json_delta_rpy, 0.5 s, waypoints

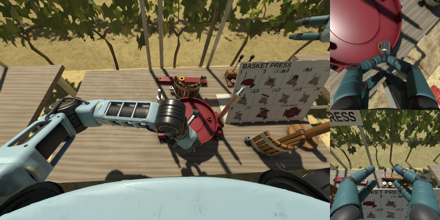R 520 -468 397, 88 0 -47, 0 -100 0, 40, tips 19 -28 131, 19 28 131, -19 28 131, -19 -28 131. L 255 -98 127, -3 -33 -94, -70 -67 25, 8, tips 19 11 130, 19 -13 130, -19 -6 130, -19 5 131. Base. Camera 120 -5 602, 52 -2 -86, -5 -100 0

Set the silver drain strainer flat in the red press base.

{"right": {"position": {"x": 0.2, "y": -0.1, "z": -0.1}, "thumb": {"thumb_x": 0.0, "thumb_y": 0.4, "thumb_z": -0.7}, "index": {"index_x": 0.0, "index_y": 0.3, "index_z": 0.1}, "middle": {"middle_x": 0.0, "middle_y": 0.3, "middle_z": 0.1}, "ring": {"ring_x": 0.0, "ring_y": -0.3, "ring_z": 0.1}}, "left": {"position": {"x": 8.2, "y": -15.1, "z": 22.0}, "rotation": {"roll": 3.7, "pitch": 21.9, "yaw": 36.9}, "grip": 0.00, "thumb": {"thumb_x": 0.0, "thumb_y": -9.0, "thumb_z": -3.7}, "index": {"index_x": 0.0, "index_y": 13.9, "index_z": -6.4}, "middle": {"middle_x": 0.0, "middle_y": 15.0, "middle_z": -8.0}, "ring": {"ring_x": 0.0, "ring_y": -14.9, "ring_z": -7.9}}}
